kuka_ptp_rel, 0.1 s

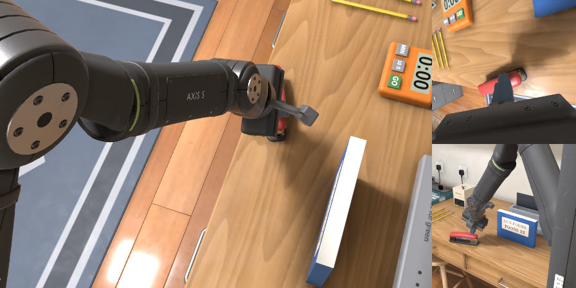R joints -69 46 92 -25 15 -94, 266 587 66, 27 42 -87, 17 -91 -38, 0. Camera 350 126 888, -19 40 -90, 94 33 -5

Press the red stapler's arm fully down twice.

PTP_REL {A1 0.03, A2 0.34, A3 -0.10, A4 -0.39, A5 -0.23, A6 0.37}
GRIP(0.3)
